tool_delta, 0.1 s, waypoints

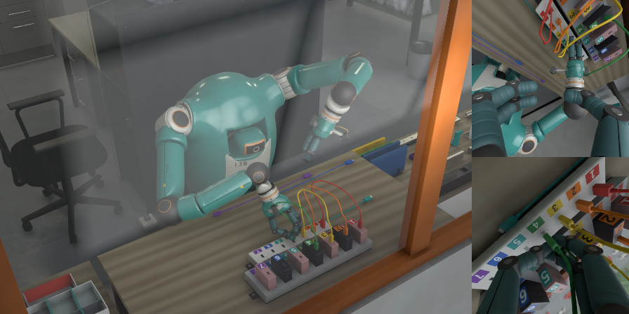R 134 1169 1300, 44 87 -23, 89 -45 3, 0, tips 0 -5 141, 12 11 146, -12 -5 141. L 180 940 1405, -44 90 -1, -23 -12 -97, 36, tips 0 27 130, 12 -26 130, -12 -26 130. Base. Camera 1233, -2 55 83, 100 4 0

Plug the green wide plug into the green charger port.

R500498505499501500500t500528479i500470483m500482487 L500500500500500500499t500501501i500500500m500500500 B500500500
